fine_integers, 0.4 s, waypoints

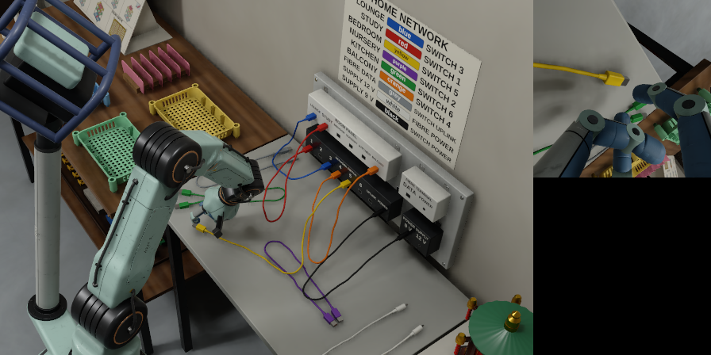R 328 233 58, -21 49 -85, -32 78 53, 31, tips 0 28 102, 19 10 147, -18 10 147. Base. Camera -269 -919 1465, 40 59 -70, 83 -56 1
32780,23321,5788,5712,-28587,-8163,3103,0,2850,10198,1853,1015,14698,-1814,1043,14657,0,0,0

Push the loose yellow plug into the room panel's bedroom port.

32970,23236,1032,5840,-28548,-8143,3089,0,2849,10194,1845,1006,14701,-1830,1038,14642,17,1,0
